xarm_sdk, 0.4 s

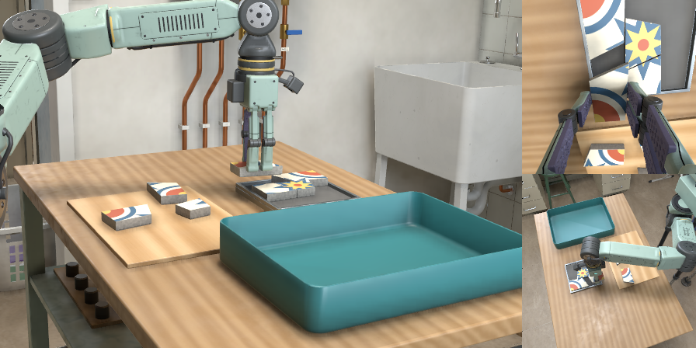R 743 149 71, -1 -1 -100, -16 -99 1, 45. Base. Camera 89 -1000 409, 48 83 -27, 87 -50 3
arm.set_servo_cartesian([742.8, 149.2, 71.4, 179.4, 0.3, -9.3])
arm.set_gripper_position(322)
base.move(0.0, 0.0, 0.0)

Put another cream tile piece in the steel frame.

arm.set_servo_cartesian([761.1, 147.7, 65.9, 179.5, -0.2, -7.8])
arm.set_gripper_position(254)
base.move(-0.2, -0.1, 0.0)
